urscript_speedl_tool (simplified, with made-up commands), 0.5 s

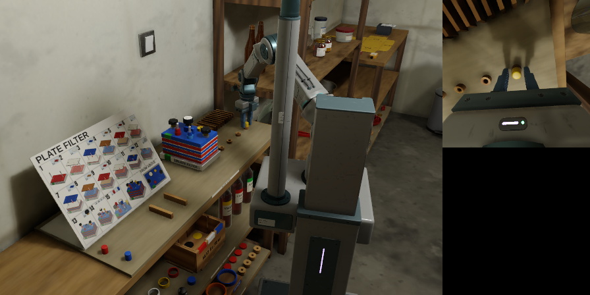R 113 795 1683, -1 100 1, 70 0 71, 32. Base. Camera 833, 0 48 88, 100 0 0

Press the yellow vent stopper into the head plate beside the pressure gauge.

speedl(in_tool([0.000, 0.000, 0.001, 0.00, 0.00, 0.00]), a=5)
rq_move(254)
set_base([0.000, 0.000, 0.000])
